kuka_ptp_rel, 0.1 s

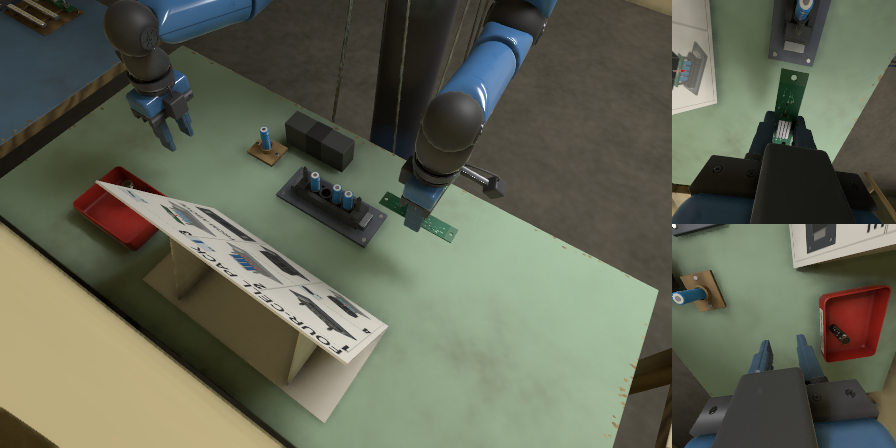R joints 12 7 97 0 -104 -92, 472 -299 130, 1 -1 -100, 98 -18 1, 36. L joints -6 3 102 0 -105 -94, 451 176 129, 0 0 -100, -98 18 0, 29. Torso joints 822. Base. Camera 865 187 744, -48 -19 -86, -40 92 2

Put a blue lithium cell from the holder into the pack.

R: PTP_REL {A1 -1.63, A2 -3.43, A3 3.92, A4 -0.01, A5 -0.50, A6 1.63}
L: GRIP(0.5)
